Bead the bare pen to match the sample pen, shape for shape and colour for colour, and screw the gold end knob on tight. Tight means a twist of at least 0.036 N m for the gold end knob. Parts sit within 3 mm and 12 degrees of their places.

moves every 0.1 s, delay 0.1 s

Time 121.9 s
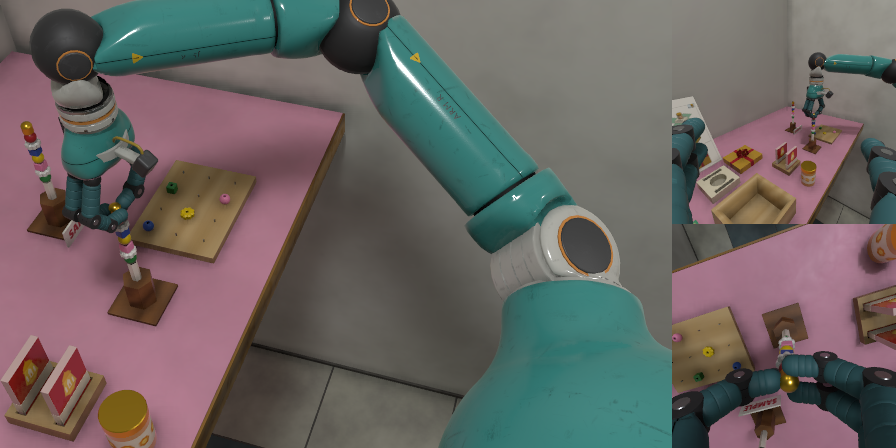C548 R434675414500600500446499416001t500490629i512507629m488509630e506625433 L448628283466507594594507534126t500575645i512426647m488426647e473696211

Rt500504498i500498499m500495498
Rt500501500i500499500m500499500
Rt500499500i500501500m500501500
Rt500497500i500503500m500503500
Rt500496499i500504499m500503499
Ri500505500m500504500
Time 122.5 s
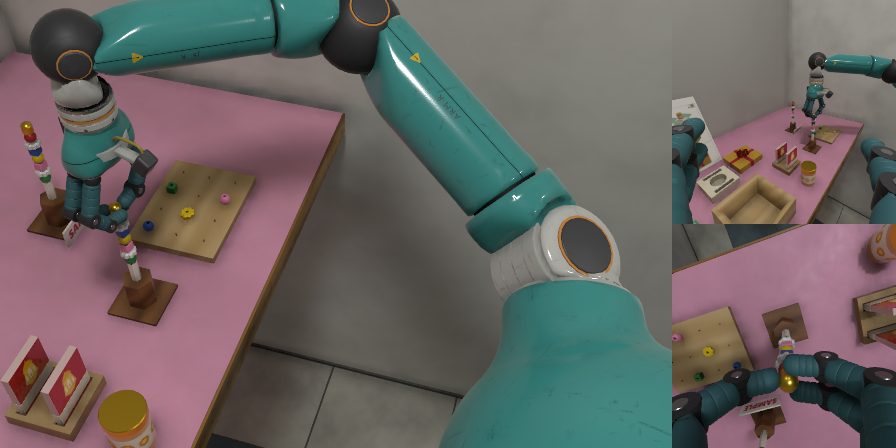C548 R434675414500600500446499416005t500488629i512508630m488511631e506625433 L448628283466507594594507534126t500575645i512426647m488426647e473696211

Rm500503500
hold
R500497500500497500500t500494500i500508500m500506500
R500489500500492500500t500485502i500516501m500514500
R502482499501489501500t500481505i500523508m500521507
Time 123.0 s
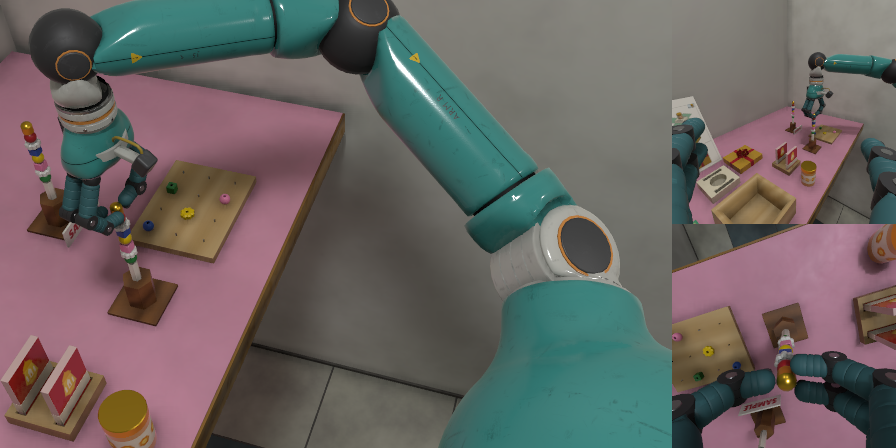C548 R434675414500600500448499415014t500484628i512514630m488516630e506625433 L448628283466507594594507534126t500575645i512426647m488426647e473696211

R506481498502488505500t500482508m500517508
R511485498504489509500i500511506m500511506
R514490498505491513500
R515494497506493516500i500502501
R516495497506494517500e530505523
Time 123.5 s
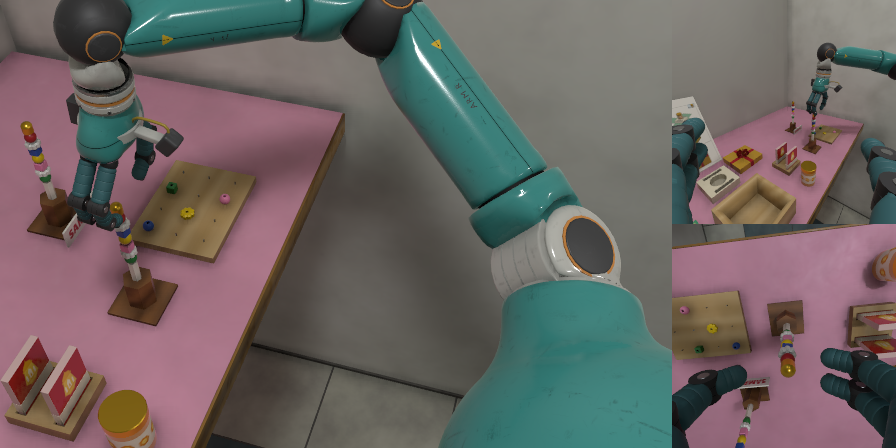C548 R438667413487599504465500406059t500461637i512537638m488537638e513622437 L448628283466507594594507534126t500575645i512426647m488426647e473696211

R517495497506494517500e527513524
R517496497506494517500e526513521
R517496497507494517500
R517497497507494517500
R515496497506495516500e524512514
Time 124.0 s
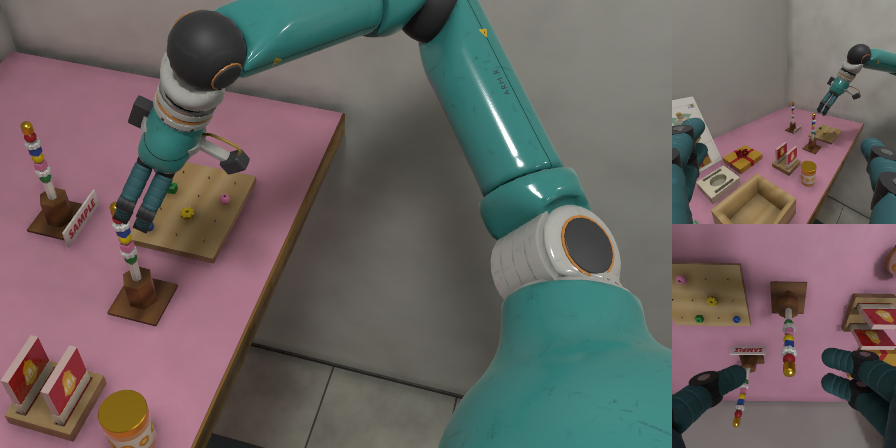C548 R446664411456589513477502403060t500461637i512538638m488538638e529626449 L448628283466507594594507534126t500575645i512426647m488426647e473696211

R513497497505495513500
R509499498503496509500
R505499499
R501500500500500501500
hold
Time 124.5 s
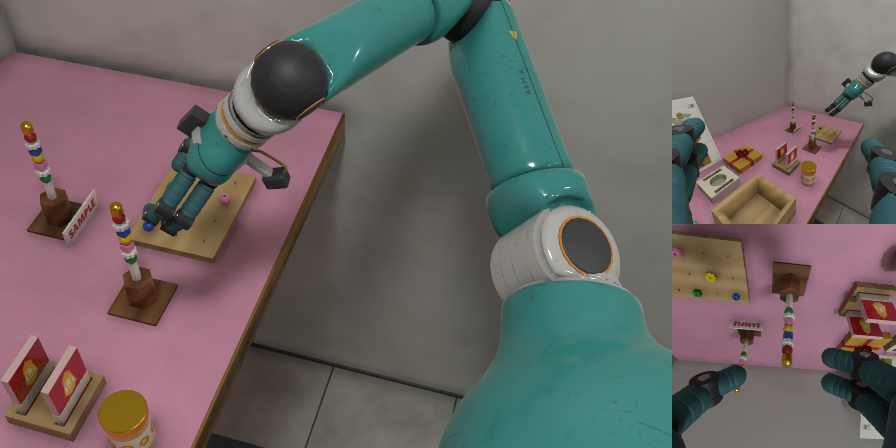C548 R452662410438577515483506402060t500461637i512538638m488538638e539630454 L448628283466507594594507534126t500575645i512426647m488426647e473696211

hold
hold
hold
hold
hold
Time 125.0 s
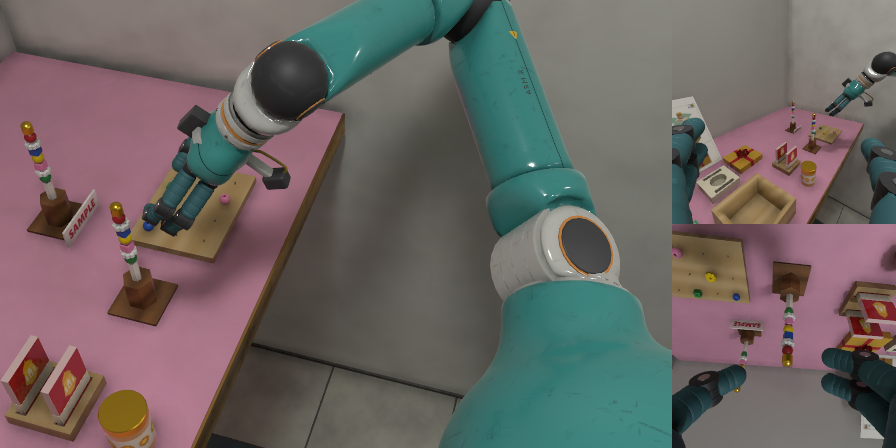C548 R452662410438577515483506402060t500461637i512538638m488538638e539630454 L448628283466507594594507534126t500575645i512426647m488426647e473696211

hold
hold
hold
hold
hold
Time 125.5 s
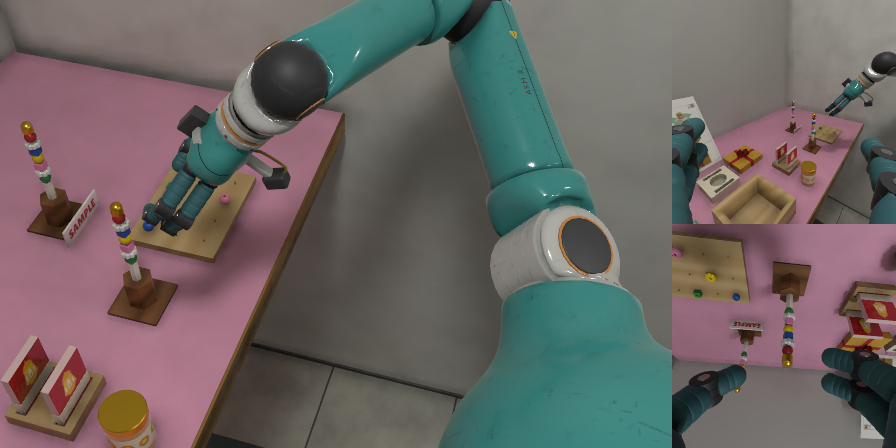C548 R452662410438577515483506402060t500461637i512538638m488538638e539630454 L448628283466507594594507534126t500575645i512426647m488426647e473696211

done
